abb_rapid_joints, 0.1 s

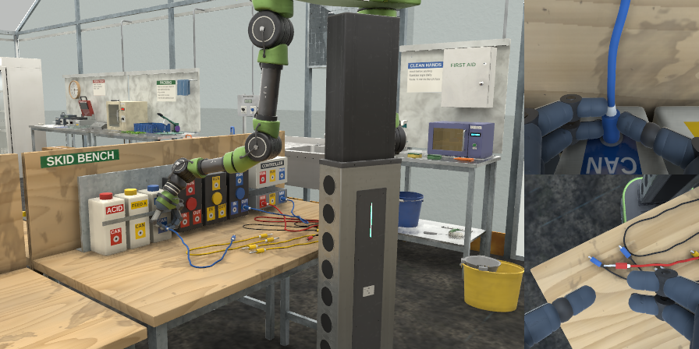R joints 9 -21 123 -43 -104 -114, 264 -329 204, -26 0 -97, 0 100 0, 27, tips 0 -23 130, 12 22 130, -12 22 130. L joints 35 -1 80 -41 -63 -93, 379 501 47, 11 4 -99, -26 97 1, 7, tips 0 12 127, 12 -11 130, -12 -13 131. Torso joints 830. Base. Camera -1368 1048 546, 87 -47 -16, -48 -88 0
T_ROB_R: MoveAbsJ [9.1,-21.2,122.8,-43.1,-103.8,-114.4], vmax, fine, tool0;
T_ROB_R: g_MoveTo 27.4;
T_ROB_R: Set_thumb [0.0,-22.7,129.6];
T_ROB_R: Set_index [11.5,21.7,130.5];
T_ROB_R: Set_middle [-11.5,21.9,130.4];
T_ROB_L: MoveAbsJ [34.8,-1.5,79.6,-40.6,-63.1,-93.2], vmax, fine, tool0;
T_ROB_L: g_MoveTo 7.2;
T_ROB_L: Set_thumb [0.0,12.5,126.7];
T_ROB_L: Set_index [11.5,-11.2,129.8];
T_ROB_L: Set_middle [-11.5,-12.6,130.7];
Set_torso [829.6];
Set_base [0.0,0.0,0.0];

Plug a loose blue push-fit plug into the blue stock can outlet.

T_ROB_R: g_MoveTo 27.2;
T_ROB_R: Set_thumb [0.0,-22.5,129.0];
T_ROB_R: Set_index [11.5,21.4,130.4];
T_ROB_R: Set_middle [-11.5,22.3,130.2];
T_ROB_L: MoveAbsJ [34.8,-1.7,79.7,-40.7,-63.1,-93.3], vmax, fine, tool0;
T_ROB_L: g_MoveTo 19.5;
T_ROB_L: Set_thumb [0.0,21.1,129.2];
T_ROB_L: Set_index [11.5,-19.8,130.3];
T_ROB_L: Set_middle [-11.5,-20.1,130.2];
